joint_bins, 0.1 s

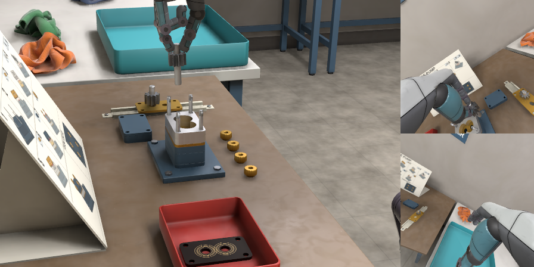R joints 29 106 -4 127 85 -58 42, 545 -429 444, 0 0 -100, 100 0 0, 119, tips 21 -14 152, 30 130 154, 6 130 155. L joints 96 40 -90 113 41 -81 84, 712 78 219, 4 0 -100, -99 -12 -4, 0, tips 21 -44 153, 24 -72 155, 9 -56 78. Torso joints 524. Camera 837 1342 585, -12 -91 -40, -99 13 1

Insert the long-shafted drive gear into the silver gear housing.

130 128 127 128 129 128 128 255 128 128 128 128 128 128 128 128 128 129 137 128 131 129 132 124 0 128 128 128 128 128 128 128 128 128 127
